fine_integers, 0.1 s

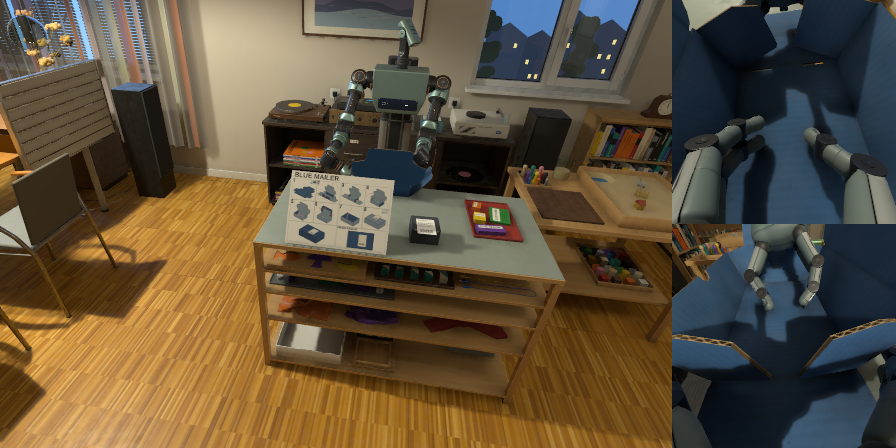R 601 -115 817, 1 87 -50, 100 -1 0, 126, tips 0 -102 125, 12 99 130, -12 101 130. L 608 -2 822, 4 -67 -75, -99 8 -12, 42, tips 0 31 145, 12 -29 146, -12 -29 146. Base. Camera 2476 37 1754, -83 -13 -54, -18 98 3
60055,-11546,81686,-15900,-15743,-9235,12610,0,-10217,12538,1152,9946,13044,-1151,10084,12955,60812,-231,82247,17125,-19357,7795,4219,0,3052,14488,1151,-2898,14638,-1151,-2855,14637,0,0,0

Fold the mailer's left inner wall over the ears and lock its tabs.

59997,-11465,81603,-15864,-15775,-9185,12610,0,-9808,12896,1151,9916,13011,-1151,9694,13149,60814,-242,82024,17140,-19357,7787,4308,0,3073,14509,1151,-2876,14629,-1152,-2926,14603,-15,-1,-1
